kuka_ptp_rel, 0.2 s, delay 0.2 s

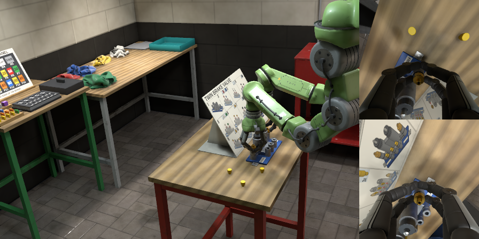R joints -2 -27 59 76 127 138 -80, 426 -185 65, 0 0 -100, -87 -49 0, 0, tips 18 -7 142, 18 4 141, -18 18 146, -18 -17 146. L joints -28 -16 46 81 123 144 1, 407 23 65, 0 0 -100, 87 50 0, 0, tips 19 7 142, 18 -3 141, -18 -18 146, -18 17 146. Torso joints 805. Base. Camera -116 1402 882, 49 -77 -41, -86 -50 -9

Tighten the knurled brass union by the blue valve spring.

R: PTP_REL {A1 -0.38, A2 0.90, A3 -4.37, A4 5.05, A5 -2.32, A6 3.14, A7 23.99}
R: SET_thumb({thumb_x 0.0, thumb_y -10.5, thumb_z 5.8})
R: SET_index({index_x 0.0, index_y 14.3, index_z 9.3})
R: SET_middle({middle_x 0.0, middle_y 12.5, middle_z 10.8})
R: SET_ring({ring_x 0.0, ring_y -12.8, ring_z 10.8})
L: PTP_REL {A1 0.38, A2 0.08, A3 3.74, A4 -5.32, A5 1.72, A6 -2.33, A7 -24.28}
L: SET_thumb({thumb_x 0.1, thumb_y 10.8, thumb_z 5.1})
L: SET_index({index_x 0.0, index_y -14.4, index_z 8.6})
L: SET_middle({middle_x 0.0, middle_y -13.5, middle_z 9.9})
L: SET_ring({ring_x 0.0, ring_y 14.1, ring_z 9.9})
